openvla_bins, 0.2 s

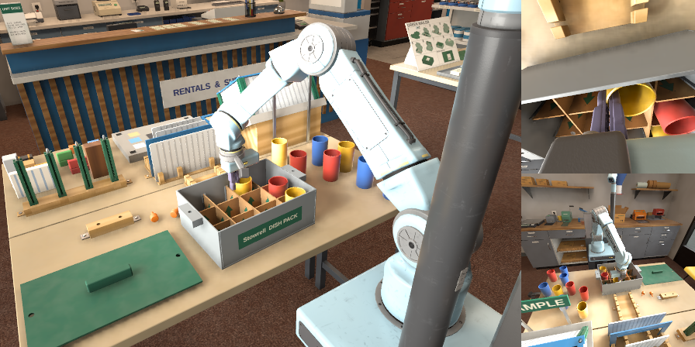R -74 32 1097, 4 87 50, 81 -32 49, 2. Base. Camera 661, -3 -87 -50

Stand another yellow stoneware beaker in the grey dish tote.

128 129 128 128 129 127 43 128 128 128
